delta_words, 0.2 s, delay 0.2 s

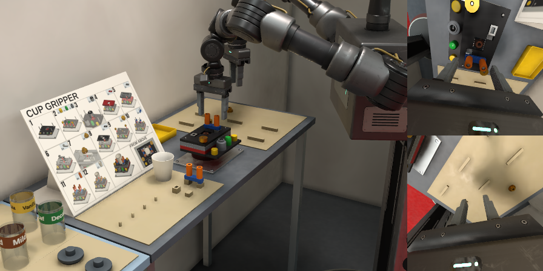R 112 557 1852, 0 100 0, -44 0 90, 36. L 27 595 1631, 0 100 0, -85 0 52, 73. Base. Camera 728, 0 38 92, 100 0 0

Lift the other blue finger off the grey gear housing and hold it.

R right 0 L left 1 down 9 B500500500
